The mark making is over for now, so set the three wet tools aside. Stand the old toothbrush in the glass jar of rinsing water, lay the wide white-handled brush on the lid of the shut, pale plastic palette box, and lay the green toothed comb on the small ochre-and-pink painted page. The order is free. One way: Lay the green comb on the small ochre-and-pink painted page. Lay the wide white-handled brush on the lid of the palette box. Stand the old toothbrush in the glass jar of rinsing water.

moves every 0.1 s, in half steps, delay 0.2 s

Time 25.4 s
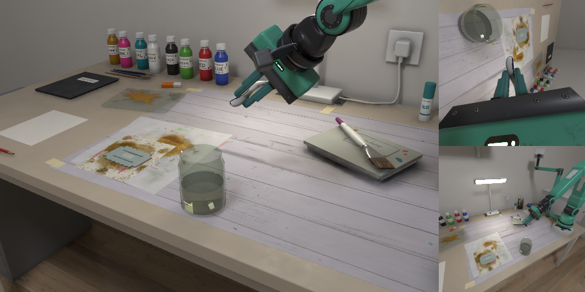C527 R506566425442566547444425535013

R444468456481514545500
R446468457479512544500
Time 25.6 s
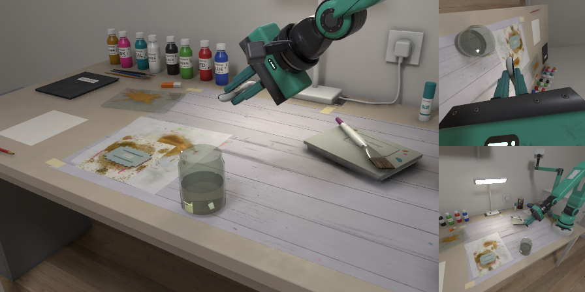C527 R501563422435560547456420541013

R446468457477510546500
R446468457477508546500
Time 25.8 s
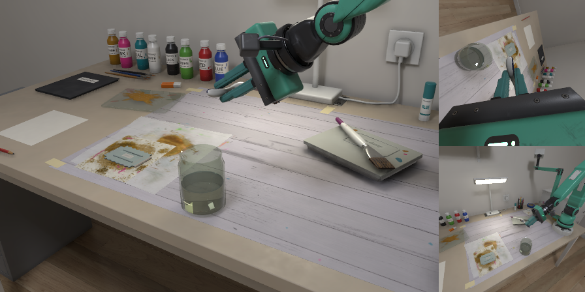C527 R497561418430554546468418547013

R446470457475506544500
R446470459474506543500
